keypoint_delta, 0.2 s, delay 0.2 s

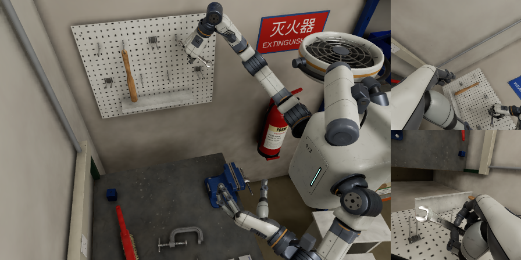R 0 589 1008, -9 72 69, -60 52 -61, 2, tips 18 34 107, 19 56 108, 6 45 65, -10 42 58, -22 42 52. L 126 609 383, -12 -17 98, 99 -3 11, 96, tips 15 12 123, 21 -106 124, 4 -106 125, -13 -107 122, -28 -104 102. Camera 1168, 0 72 69, 100 0 0

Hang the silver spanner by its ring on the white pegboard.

R500518505493497503498493509t501505498i500496499m500500500r500500500l500500500
